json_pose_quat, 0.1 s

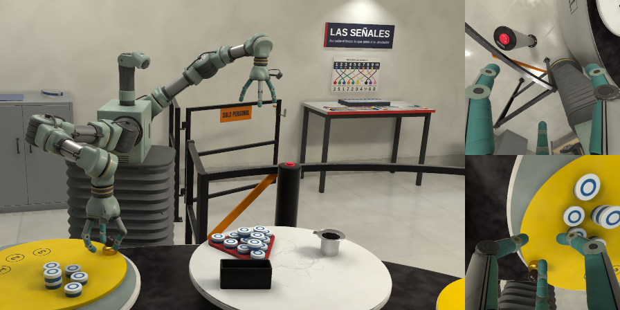R 78 -701 196, 1 1 -100, -97 24 0, 53, tips 0 -34 146, 30 17 146, -30 17 146. L 559 102 500, 0 0 -100, 0 -100 0, 142, tips 0 82 147, 71 -41 147, -71 -41 147. Base. Camera 394 -2067 837, 3 97 -26, 100 -2 4
{"right": {"position": [0.078, -0.701, 0.196], "rotation": [0.004, -0.618, 0.786, 0.001], "gripper": 0.053, "thumb": [0.000, -0.034, 0.146], "index": [0.030, 0.017, 0.146], "middle": [-0.030, 0.017, 0.146]}, "left": {"position": [0.559, 0.102, 0.500], "rotation": [0.001, -1.000, 0.000, 0.001], "gripper": 0.142, "thumb": [0.000, 0.082, 0.147], "index": [0.071, -0.041, 0.147], "middle": [-0.071, -0.041, 0.147]}, "base": [0.000, 0.000, 0.000]}

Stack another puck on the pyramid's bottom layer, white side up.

{"right": {"position": [0.023, -0.737, 0.190], "rotation": [0.001, -0.617, 0.787, 0.001], "index": [0.029, 0.016, 0.146], "middle": [-0.029, 0.017, 0.146]}, "left": {"rotation": [0.001, -1.000, 0.000, 0.000]}}
